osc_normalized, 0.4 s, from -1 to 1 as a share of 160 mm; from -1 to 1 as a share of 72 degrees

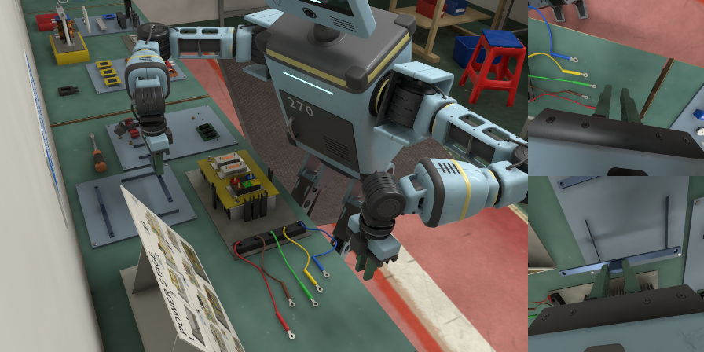R 492 -234 126, 1 0 -100, -35 -94 0, 23. L 403 390 143, 1 0 -100, 32 95 0, 17. Base. Camera 1060 684 911, -59 -54 -61, -69 72 3

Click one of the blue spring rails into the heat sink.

[-0.582, 0.348, 0.078, -0.003, -0.004, 0.008, 1.00, 0.000, 0.000, 0.000, 0.000, 0.000, 0.000, 0.69, 0.000, 0.000, 0.000]
